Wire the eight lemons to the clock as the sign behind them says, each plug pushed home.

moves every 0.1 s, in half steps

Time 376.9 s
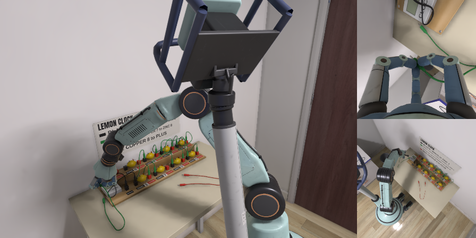C520 R410636436457588520541539417007t500491629i511505632m489505633e511543410

R584406474456576505500t500500502i485497489
R584402474454582505500m516497488
R580398477453586508500
R574396481453586509500
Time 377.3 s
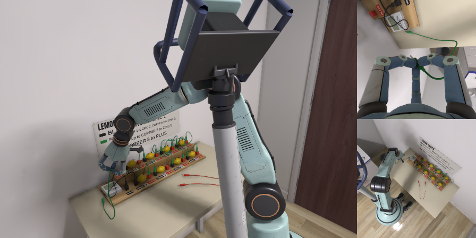C520 R426618431461591515490512401007t500491630i512506632m489505633e531532406

R563392487453584511500
R555384490451584512500
R545378493451582514500t500500501m516497488
R536374498453580515500i484497488
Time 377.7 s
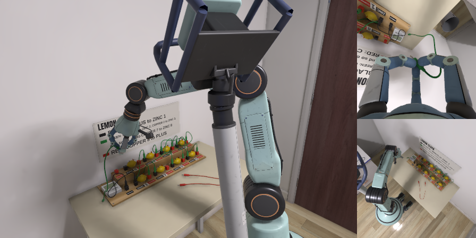C520 R439590428458591507430473434007t500490630i511506632m489505633e548527403

R528372501454574517500
R525372503456568517500
R523372503460560519500t500500502m516498488
R523372503464552520500
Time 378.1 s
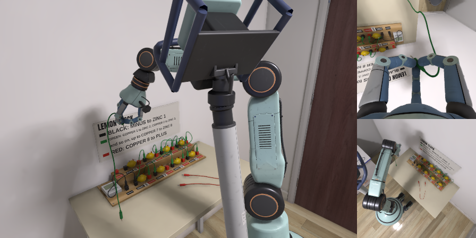C520 R444562429448586502415449486008t500490631i511506632m489505633e556526400

R523372503472540519500
R520374502480528516500
R518378502489514509500t500501500
R516386502
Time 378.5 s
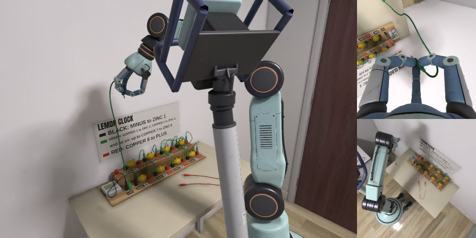C520 R449534429441581502420441507008t500489632i511506632m489506633e558525400

R515400504
R512416503
R510436501
R506454501
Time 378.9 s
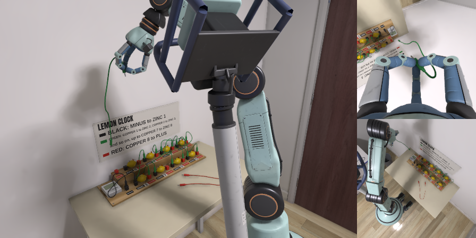C520 R452519430441581502420441507008t500489632i511506632m489506633e547527403

R502476502
hold
Rt500500501
hold
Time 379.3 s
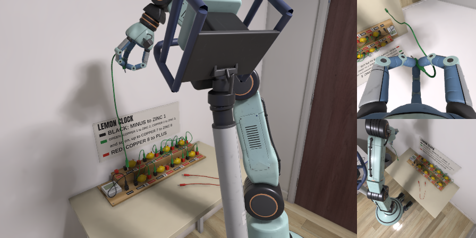C520 R452516430441581502420441507008t500489632i511506632m489506633e544528404

hold
hold
hold
hold
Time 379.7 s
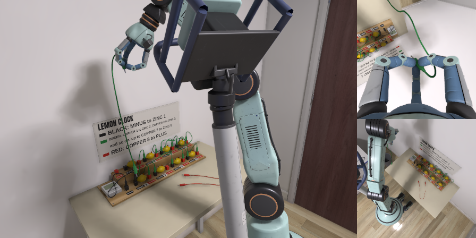C520 R452516430441581502420441507008t500489632i511506632m489506633e544528404

hold
hold
Rm516498488
hold
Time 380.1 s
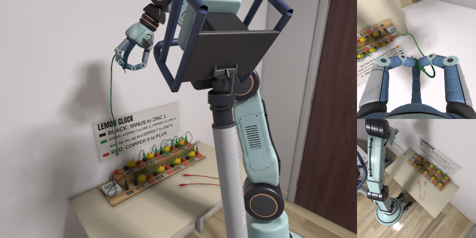C520 R452516430441581502420441507008t500489632i511506632m489506633e544528404

hold
hold
hold
hold
